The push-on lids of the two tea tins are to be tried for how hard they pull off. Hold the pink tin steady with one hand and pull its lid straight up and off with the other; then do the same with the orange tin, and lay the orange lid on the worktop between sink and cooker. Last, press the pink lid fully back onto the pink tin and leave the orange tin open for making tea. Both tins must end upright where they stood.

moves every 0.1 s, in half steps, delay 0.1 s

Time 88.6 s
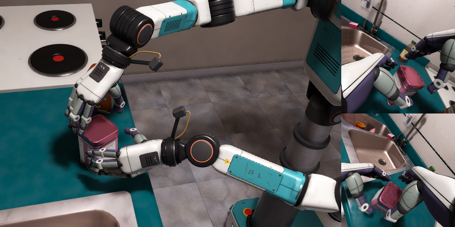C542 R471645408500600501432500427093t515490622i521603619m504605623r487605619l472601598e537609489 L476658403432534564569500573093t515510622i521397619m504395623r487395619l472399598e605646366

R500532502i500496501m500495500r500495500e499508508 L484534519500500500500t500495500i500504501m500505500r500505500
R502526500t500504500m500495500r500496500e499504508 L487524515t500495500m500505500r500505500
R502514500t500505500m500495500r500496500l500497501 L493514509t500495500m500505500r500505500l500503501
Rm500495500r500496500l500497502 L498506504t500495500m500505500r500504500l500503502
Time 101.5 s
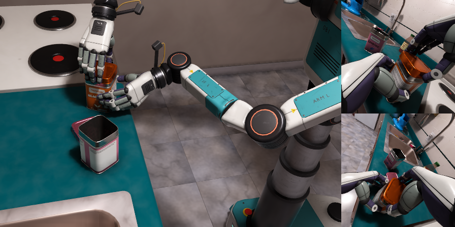C542 R464649464500600500480500402075t516504623i521595622m504594623r487594620l472590603e530609537 L467666463408534519521500598068t518493623i522410623m504411623r488413620l472415606e573653422

R500474500 L500502500t500449482r500508500e492490495
R500472500 L500500498
R500472500
R500476500 L500500498
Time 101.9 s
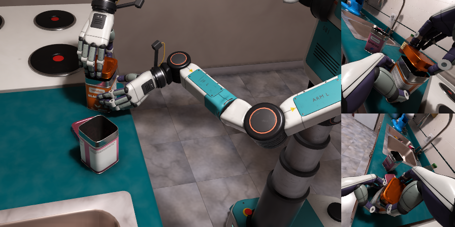C542 R464644464500600500480500402075t517505623i521595621m504595623r487593620l472590603e530607536 L467666463408534519520500598068t516493623i522410623m504411623r488413620l472415606e571652421

R500486500
Rt501550485m501482499
hold
hold
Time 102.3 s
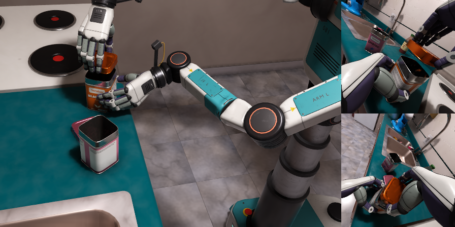C542 R464641464500600500480500402075t517505623i521595621m504595623r487593620l472590603e530605536 L467666463408534519520500598068t516493623i521410623m504411623r488413620l472415606e571652421

R502498500 L502498500
R502496500
Rt500550484i500471501e498502502 L502498500e496510496
R502496502e498508502 Le494518496
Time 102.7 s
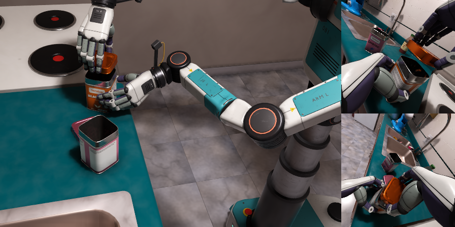C542 R464640464500600500480500402075t517505623i521595621m504595623r487594620l472590603e530605536 L467666463408534519520500598068t516493623i521410623m504411623r488413620l472415606e572652421

Re496514502 L498498500e493520493
R498498498e496514498 L498498498e491520491
Re494518498 Le491526491
R500496498e494520500 Le489528491
